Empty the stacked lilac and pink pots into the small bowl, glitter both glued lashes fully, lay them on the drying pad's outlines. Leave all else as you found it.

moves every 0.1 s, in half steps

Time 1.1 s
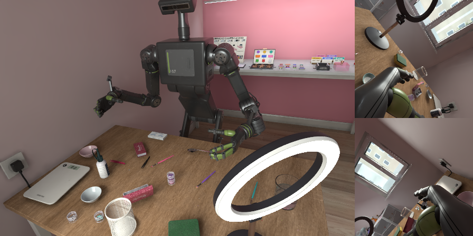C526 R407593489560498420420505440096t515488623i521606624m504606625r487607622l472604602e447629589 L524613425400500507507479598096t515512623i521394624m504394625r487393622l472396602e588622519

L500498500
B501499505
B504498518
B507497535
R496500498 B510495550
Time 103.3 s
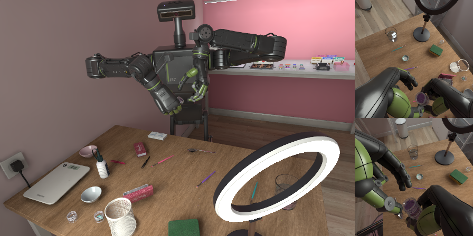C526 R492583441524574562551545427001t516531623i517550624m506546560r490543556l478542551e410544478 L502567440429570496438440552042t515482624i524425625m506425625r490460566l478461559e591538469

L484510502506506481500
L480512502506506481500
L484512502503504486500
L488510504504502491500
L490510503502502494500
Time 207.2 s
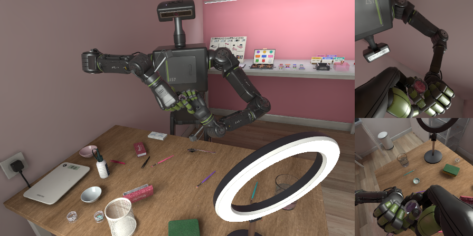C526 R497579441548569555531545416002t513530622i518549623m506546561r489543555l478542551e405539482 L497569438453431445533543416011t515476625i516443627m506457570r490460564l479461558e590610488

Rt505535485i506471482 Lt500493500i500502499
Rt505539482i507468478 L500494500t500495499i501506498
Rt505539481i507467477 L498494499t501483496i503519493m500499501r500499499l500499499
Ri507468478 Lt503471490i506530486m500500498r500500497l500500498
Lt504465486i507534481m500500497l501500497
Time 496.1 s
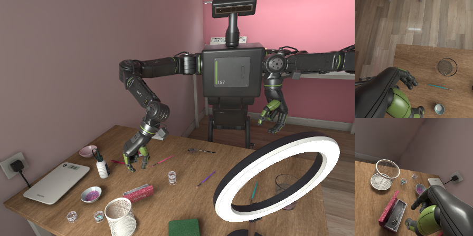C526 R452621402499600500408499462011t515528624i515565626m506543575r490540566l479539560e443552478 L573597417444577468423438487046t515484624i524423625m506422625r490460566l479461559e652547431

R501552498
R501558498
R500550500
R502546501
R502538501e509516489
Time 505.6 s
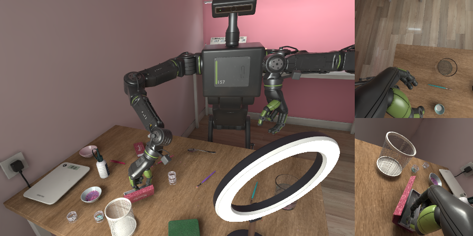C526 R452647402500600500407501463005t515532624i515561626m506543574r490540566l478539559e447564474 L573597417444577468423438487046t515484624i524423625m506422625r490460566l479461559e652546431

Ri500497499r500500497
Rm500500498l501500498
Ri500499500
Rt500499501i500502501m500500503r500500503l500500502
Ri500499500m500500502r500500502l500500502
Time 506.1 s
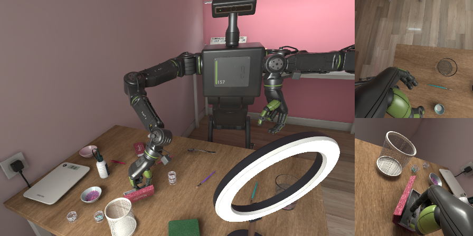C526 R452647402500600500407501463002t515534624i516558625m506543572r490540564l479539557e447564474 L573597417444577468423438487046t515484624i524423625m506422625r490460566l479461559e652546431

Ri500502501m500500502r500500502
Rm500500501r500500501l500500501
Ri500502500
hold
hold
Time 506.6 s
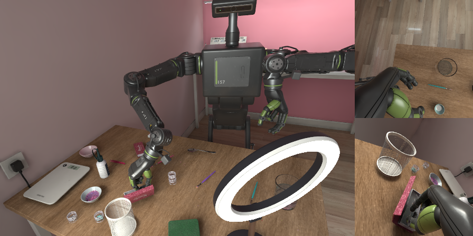C526 R452647402500600500407501463003t515533624i516560625m506543574r490540566l478539560e447564474 L573597417444577468423438487046t515484624i524423625m506422625r490460566l479461559e652546431

hold
hold
R501496503
R501494503
R500492500
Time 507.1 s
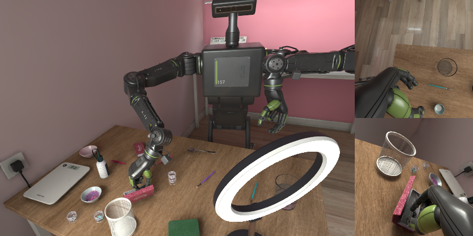C526 R452647402500600500407501463004t515533624i516560625m506543574r490540566l478539560e447564474 L573597417444577469423438487046t515484624i524423625m506422625r490460566l479461559e652546431

R502490501
R502490501
R502490501
R501488503
R501484503
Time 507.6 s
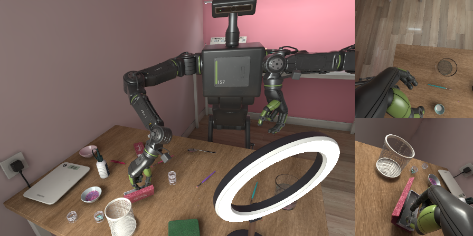C526 R453645402500600501407501463004t515533624i516560625m506543574r490540566l478539560e446563474 L573597417444577469423438487046t515484624i524423625m506422625r490460566l479461559e652546431

R500482500
R500480500
R501478503
R501480503
R499486502
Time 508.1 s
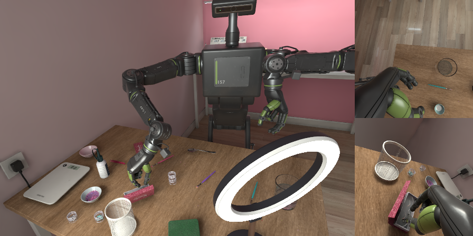C526 R453640402500600500407501463004t515533624i516560625m506543574r490540566l478539560e445561475 L573597417444577468423438487046t515484624i524423625m506422625r490460566l479461559e652546431

hold
R502498501
hold
hold
hold
Rt500494500i499506500
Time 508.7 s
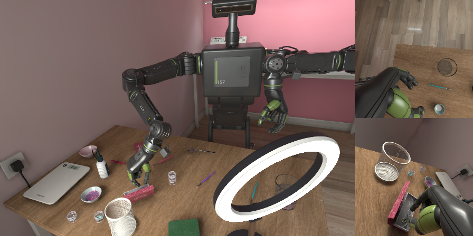C526 R453640402500600500407501463004t515533624i516560625m506543574r490540566l478539560e445561475 L573597417444577468423438487046t515484624i524423625m506422625r490460566l479461559e652546431

hold
hold
hold
hold
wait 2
R500498504500512500500t500504500i500498500
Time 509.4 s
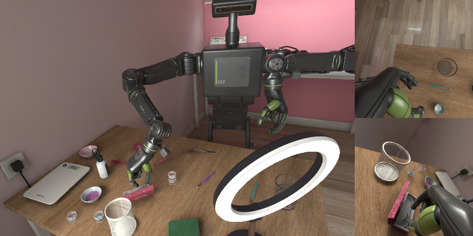C526 R452640402501600500406501465012t515527624i515566625m507543574r490540566l478539560e445561475 L573597417444577468423438487046t515484624i524423625m506422625r490460566l479461559e652546431

R500500504499526502500t501509498i501493498m500500498r500500498l501500498
R501502503499530502500t500504499i500497499m499500500r499500500l501500500
R503504503500528500500t500498500i500501500r500500501
R502504505500528500500m500500501r500500501l500500501e520502478
R500502504499530502500
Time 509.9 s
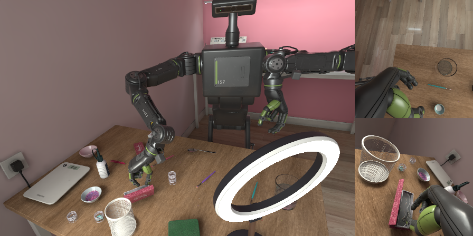C526 R453641403500600500400500491009t515530624i516564625m506543574r490540566l479539560e450563470 L573597417444577468423438487046t515484624i524423625m506422625r490460566l479461559e652546431

R500500504499530502500
R502502505500528500500
R501500503500516500500
hold
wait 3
R499500502
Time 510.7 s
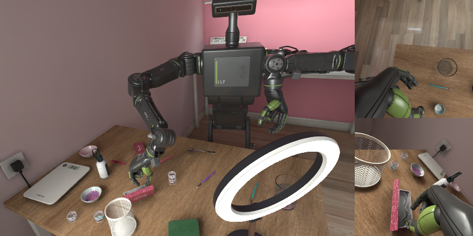C526 R453642403500600500400500507010t515529624i516564625m506543574r490540566l479539560e453564467 L573597417444577469423438487046t515484624i524423625m506422625r490460566l479461559e652546431

R499504502500502500500
R501506503
R502508501
R500508500
R502506501
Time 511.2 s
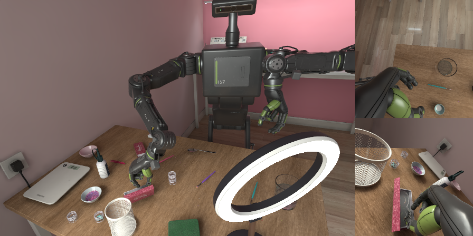C526 R452644403500600500400500508010t515529624i516564625m506543574r490540566l479539560e453566467 L573597417444577468423438487046t515484624i524423625m506422625r490460566l479461559e652546431

R502506501497500501500
R501504503
R501504503
R501502503
R501502503
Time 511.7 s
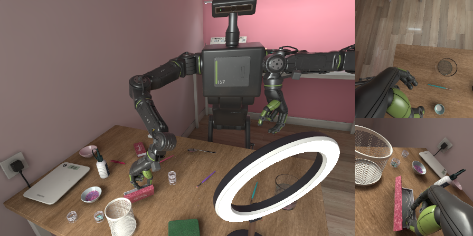C526 R453646403500600499400500508010t515529624i516564625m506543574r490540566l479539560e453567467 L573597417444577468423438487046t515484624i524423625m506422625r490460566l479461559e652546431

hold
R499500502
R500500500
R502500501
R501500503
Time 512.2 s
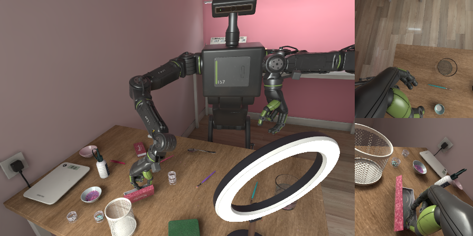C526 R453647403500600499400500508010t515529624i516564625m506543574r490540566l479539560e454567467 L573597417444577468423438487046t515484624i524423625m506422625r490460566l479461559e652546431

R501502503
hold
R501498503t500501500
Rt500505499i500497499m500500499r500500499l500500499
Rt500507499i500495499m500500497r500500497l500500497
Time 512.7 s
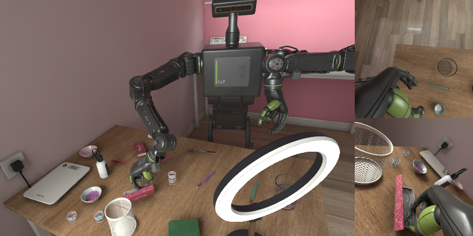C526 R453647403500600499400500508008t515530624i516564625m506543574r490540566l479539559e454567467 L573597417444577468423438487046t515484624i524423625m506422625r490460566l479461559e652546431

Ri501495499l501500497
Rt501505499i501495499m500500497r500500497
Rm500500497r500500497l501501497
Rt500493502i499506502m500500499r500500499l500500499
Rm500499503r500501503l500500503
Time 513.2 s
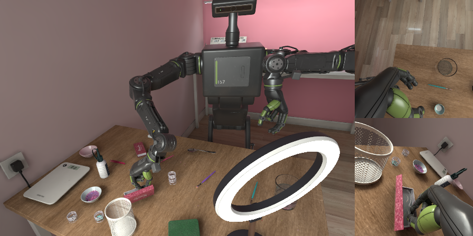C526 R453647403500600499400500508000t516536623i516559624m507544570r490540562l479540555e454568467 L573597417444577469423438487046t515484624i524423625m506422625r490460566l479461559e652546431

hold
Ri499503500m500500502
R500498500t500499500i499502500m500501502r500500502
Rl500500501
R502496501
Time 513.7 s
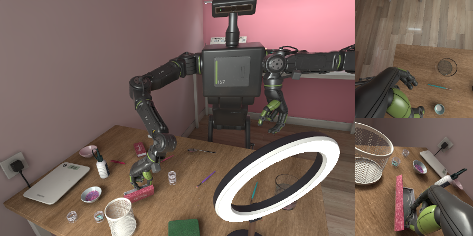C526 R452647403500600499400500508009t515529625i515565625m507543574r490541566l479539559e454568467 L573597417444577468423438487046t515484624i524423625m506422625r490460566l479461559e652546431

R501494503
R501492503
R499490502
R499488502i500499500
R502486501
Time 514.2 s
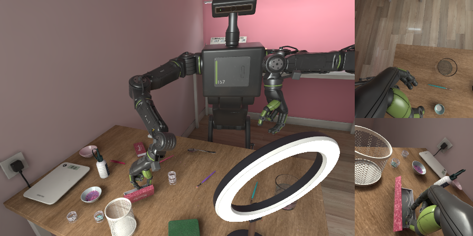C526 R452646403500600499400500508010t515529625i515565625m507544574r490541566l479539560e453567467 L573597417444577469423438487046t515484624i524423625m506422625r490460566l479461559e652546431

R502484501
R501484503
R499488502
hold
hold
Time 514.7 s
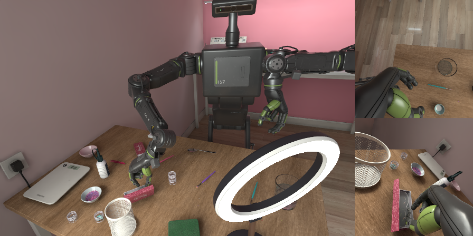C526 R452643403500600499400500508010t515529625i515565625m507544574r490541566l479539560e453565467 L573597417444577468423438487046t515484624i524423625m506422625r490460566l479461559e652546431

R501498503
hold
R499498502500496500500
R496500500502484501500
R493500501503476499500
R495502502501476498500
